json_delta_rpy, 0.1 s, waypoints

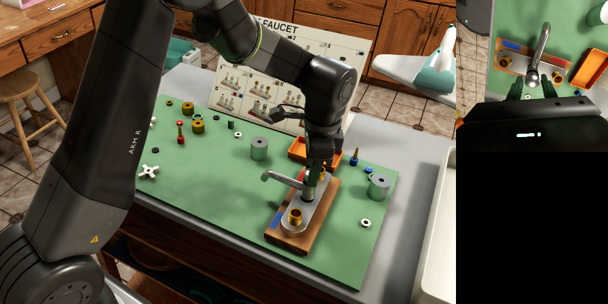R 553 -184 132, 0 0 -100, 89 46 0, 38. Base. Camera -39 -360 715, 63 41 -66, 55 -84 0

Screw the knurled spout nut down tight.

{"arm": {"position": {"x": 0.7, "y": 0.4, "z": 0.4}, "rotation": {"roll": -0.1, "pitch": 0.0, "yaw": 33.8}}, "base": {"forward": -0.3, "left": 0.2, "turn_left": 0.0}}
